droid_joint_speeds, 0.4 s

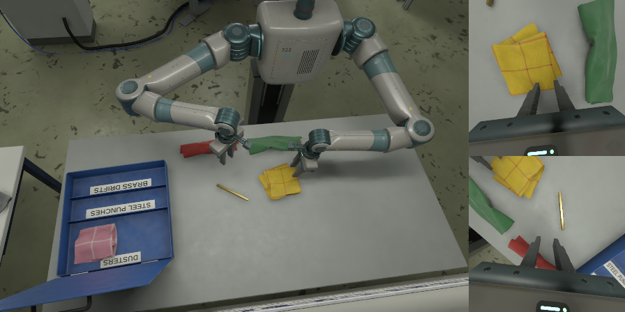R joints 83 64 -78 134 92 -96 29, 438 -311 1032, 0 1 -100, 64 -76 0, 33. L joints 79 20 -95 117 76 -80 7, 464 -14 907, -1 -13 -99, -100 1 0, 37. Torso joints 757. Base. Camera 939 -376 2045, -45 8 -89, 12 99 4

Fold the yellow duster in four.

[0.00, 0.00, 0.00, 0.00, 0.00, 0.00, 0.00, 0.74, -0.04, 0.00, -0.03, -0.01, -0.05, 0.02, -0.01, 0.71, 0.000, 0.000, 0.000, 0.000]
